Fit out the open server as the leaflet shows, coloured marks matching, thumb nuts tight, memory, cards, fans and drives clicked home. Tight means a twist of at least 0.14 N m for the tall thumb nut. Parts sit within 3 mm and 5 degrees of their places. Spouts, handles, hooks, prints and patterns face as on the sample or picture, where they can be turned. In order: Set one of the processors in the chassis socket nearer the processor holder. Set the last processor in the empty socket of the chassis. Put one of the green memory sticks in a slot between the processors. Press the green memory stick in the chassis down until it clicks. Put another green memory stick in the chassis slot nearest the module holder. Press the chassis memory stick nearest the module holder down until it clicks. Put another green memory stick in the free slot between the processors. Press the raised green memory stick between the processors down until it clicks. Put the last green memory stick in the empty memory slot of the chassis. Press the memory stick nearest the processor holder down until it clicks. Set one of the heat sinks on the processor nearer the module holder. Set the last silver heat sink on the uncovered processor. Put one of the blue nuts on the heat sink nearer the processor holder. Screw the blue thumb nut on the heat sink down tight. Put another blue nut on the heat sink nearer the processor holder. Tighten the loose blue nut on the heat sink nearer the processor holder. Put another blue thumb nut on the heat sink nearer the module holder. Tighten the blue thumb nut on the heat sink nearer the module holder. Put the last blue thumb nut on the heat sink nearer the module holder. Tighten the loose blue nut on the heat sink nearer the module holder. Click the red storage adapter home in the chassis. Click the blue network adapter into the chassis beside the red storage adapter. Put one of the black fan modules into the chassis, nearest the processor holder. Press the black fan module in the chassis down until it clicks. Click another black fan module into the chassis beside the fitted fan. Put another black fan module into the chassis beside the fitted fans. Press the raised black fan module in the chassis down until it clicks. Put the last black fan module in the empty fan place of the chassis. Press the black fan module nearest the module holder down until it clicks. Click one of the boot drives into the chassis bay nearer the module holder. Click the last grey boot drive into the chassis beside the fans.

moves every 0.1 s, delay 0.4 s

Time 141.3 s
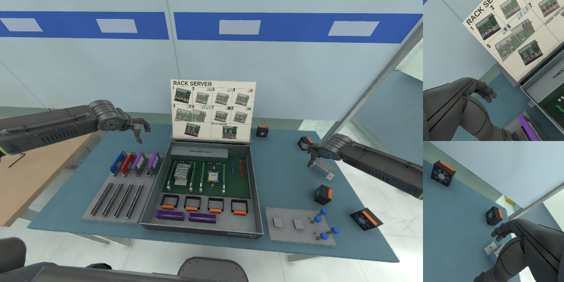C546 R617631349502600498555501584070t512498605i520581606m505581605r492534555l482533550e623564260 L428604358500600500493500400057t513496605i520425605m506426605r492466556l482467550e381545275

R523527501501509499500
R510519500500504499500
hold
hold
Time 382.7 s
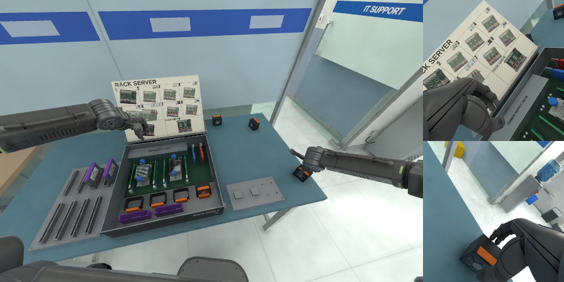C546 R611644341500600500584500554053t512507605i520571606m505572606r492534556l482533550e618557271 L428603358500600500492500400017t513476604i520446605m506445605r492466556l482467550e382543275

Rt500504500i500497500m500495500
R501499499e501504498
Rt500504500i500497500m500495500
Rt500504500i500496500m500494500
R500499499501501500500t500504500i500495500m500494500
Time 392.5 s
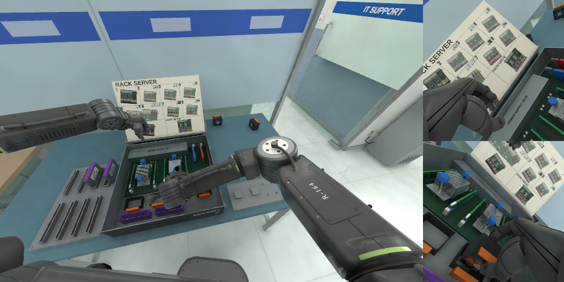C546 R467638317501600503485498599032t512516605i521560605m508560605r492528556l483533547e542572303 L428603358500600500492500400017t513476604i520446605m506445605r492466556l482467550e382543276

R501498499
R501497499e499495501
R501496499e499494501
hold
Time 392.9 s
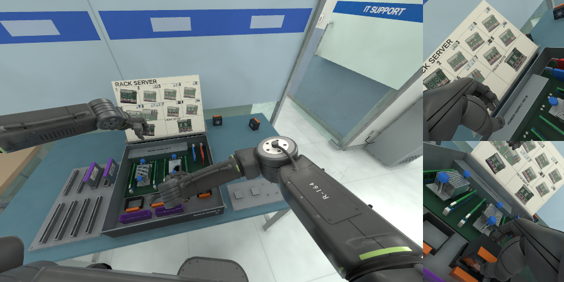C546 R468638317502600502485498599032t512516605i521560605m508560605r492528556l483533547e543572303 L428603358500600500492500400017t513476604i520446605m506445605r492466556l482467550e383543275

hold
hold
hold
R500500498
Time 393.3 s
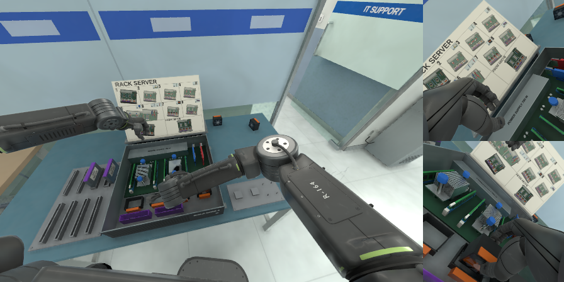C546 R468638317502600502485498599032t512516605i521560605m508560605r492528556l483533547e543571303 L428603358500600500492500400017t513476604i520446605m506445605r492466556l482467550e383543275

R500501498501500501500
R500502498
R501503499
R501504499
R501505499
hold
R501499500
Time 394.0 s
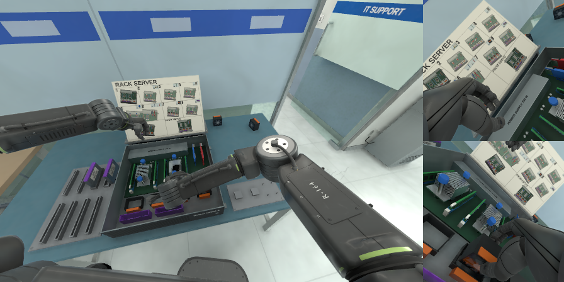C546 R467638317501600503485497599032t512516605i521560605m508560605r492528556l483533547e542571303 L428604358500600500492500400017t513476604i520446605m506445605r492466556l482467550e383543275

hold
hold
hold
hold
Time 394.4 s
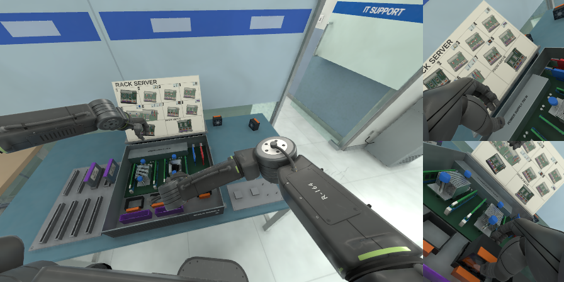C546 R467640317501600503485497599032t512516605i521559605m508560605r492528556l483533547e542572303 L428604358500600500492500400017t513476604i520446605m506445605r492466556l482467550e382543276

hold
R501497500
R501496500
hold
hold
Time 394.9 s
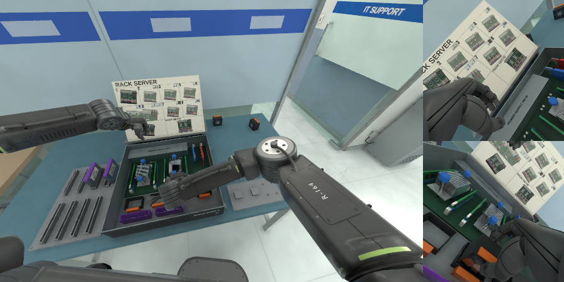C546 R467639317501600503485498599032t512516605i521559605m508560605r492528556l483533547e542572303 L428604358500600500492500400017t513476604i520446605m506445605r492466556l482467550e383543275

hold
hold
Re496496500
R501499498500501499500
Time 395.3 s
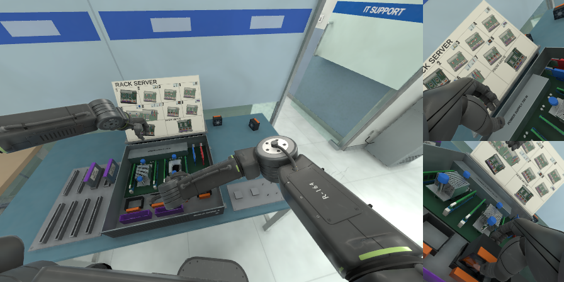C546 R467639317501600503485497599032t512516605i521559605m508560605r492528556l483533547e542571303 L428604358500600500492500400017t513476604i520446605m506445605r492466556l482467550e383543275

R501501498
R501503498
R501504499
R501502499
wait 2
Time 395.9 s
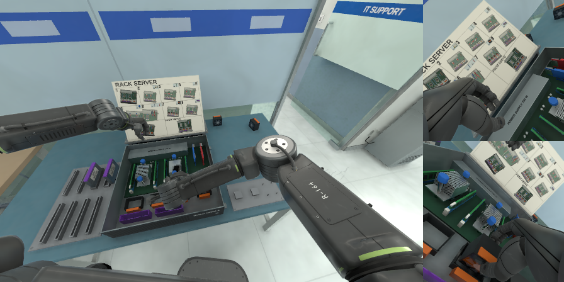C546 R467639317502600503486497599032t512516605i521559605m508560605r492528556l483533547e542571303 L428604358500600500492500400017t513476604i520446605m506445605r492466556l482467550e383543275

R501503500
R501505500
R501508500e501510497
R500509500e501513496
R501511500e502514496
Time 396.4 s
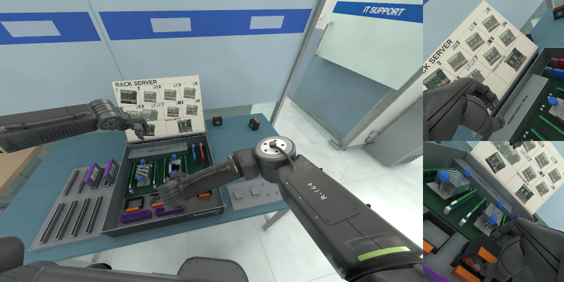C546 R467640317502600503486498599032t512516605i521559605m508560605r492528556l483533547e542572303 L428604358500600500492500400017t513476604i520446605m506445605r492466556l482467550e383543275

R501513500e501516495
R501511500e502515495
R501512500e501515495
R501514500e501514495
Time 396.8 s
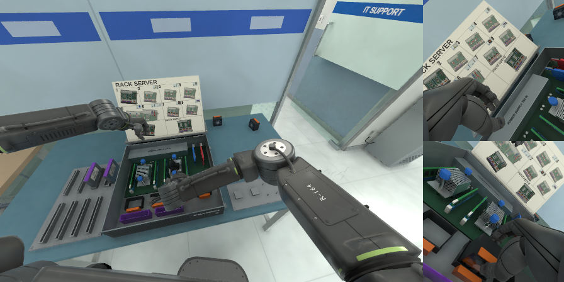C546 R467642317502600503486498599032t512515605i521559605m508560605r492528556l483533547e542574303 L428604358500600500492500400017t513476604i520446605m506445605r492466556l482467550e383543276

R501514501e501513495
R502511500e501511496
R502511500e501510496
R502511500
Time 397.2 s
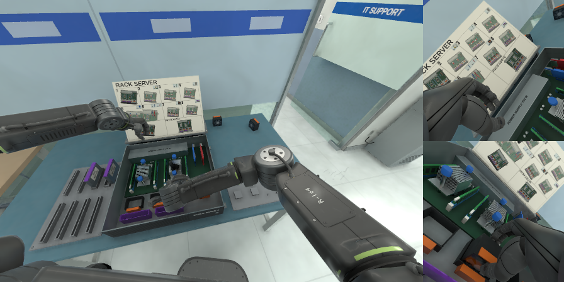C546 R467644317502600503486498599032t511515604i521558605m508559605r492528556l483533547e542578302 L428604359500600500492500400017t513476604i520446605m506445605r492466556l482467550e382543276

hold
hold
R502505499t505534488i497484495m498484494e497494502
R501499498t501512498i499495499m499494499e495487504
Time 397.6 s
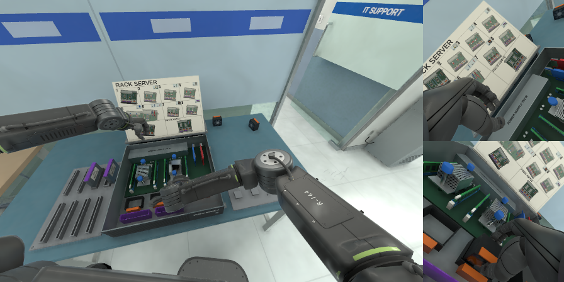C546 R467646318501600503486498599031t511515604i521558605m508559605r492528556l483533547e542581301 L428604359500600500492500400017t513476604i520446605m506445605r492466556l482467550e382543276

R501498498t500499500i500501500m500500501e495487504
Rt500499500i500501500m500501500
Rt500499500i500502500m500502500
Rt500499500i500502500m500502500
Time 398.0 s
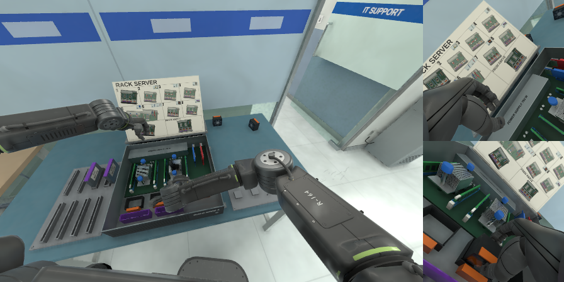C546 R467646317502600503486498599032t511514604i521558605m508559604r492528556l483533547e542581301 L428604359500600500492500400017t513476604i520446605m506445605r492466556l482467550e382543276

Rt501495499i500506500m500505499r500501500
Rt501495500i500509500m499510500r500503500l500500502
Rt501498500i499507500m498508500r500504500
Ri499503500m498503500l499500502
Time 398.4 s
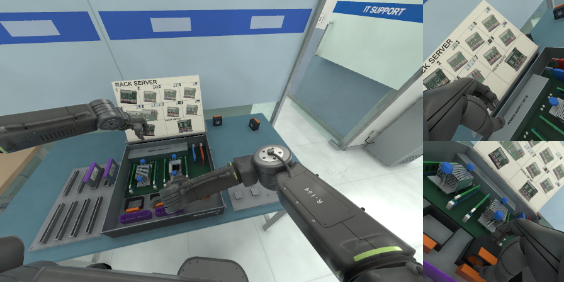C546 R467645316502600503486498599037t511512604i521561605m508562605r492528556l483533547e542577301 L428604358500600500492500400017t513476604i520446605m506445605r492466556l482467550e383543275

R500499499t501502500m499499500r500502499
Rr499502500
hold
hold
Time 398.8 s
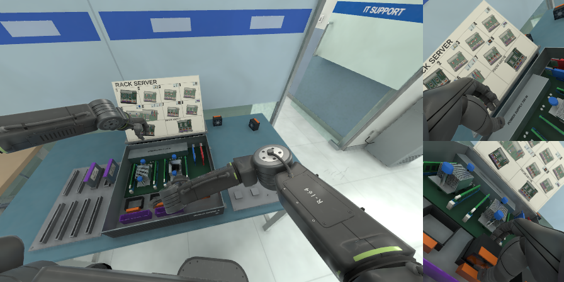C546 R467645316502600503486497599050t512508604i520569605m506570605r492531556l483533549e542577301 L428604358500600500492500400017t513476604i520446605m506445605r492466556l482467550e383543275

R501486499t500498500i500503500m499503500e497483505
R503472499500501500500e498464510
R516458499500504500500i500502500m500502500e503443514
R531455500500509500500e511433513
R549462502500514500500e521436510
R561473503500517500500e530444505
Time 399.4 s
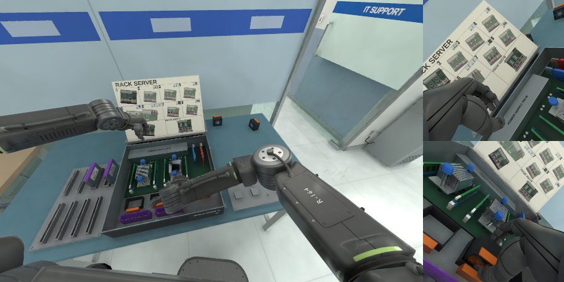C546 R467644316502600503486497599048t512509604i520570605m506570605r491533556l482533550e541576301 L428604358500600500492500400017t513476604i520446605m506445605r492466556l482467550e383543275

R568484504499519500500e532453501
R571491504499520500500e529454497
R572495504499521499500e529460495
R572497504500521499500e535472494
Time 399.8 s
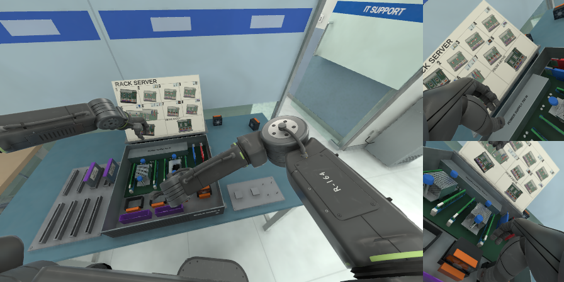C546 R475630317501600503494497600052t512507604i520572605m506572605r491533556l482533550e545555306 L428603358500600500492500400017t513476604i520446605m506445605r492466556l482467550e383543275

R572498504500521499500e542485493
R573499504500521500500e547490491
R573500504499521500500e542484488
R572500504499521500500e540483486
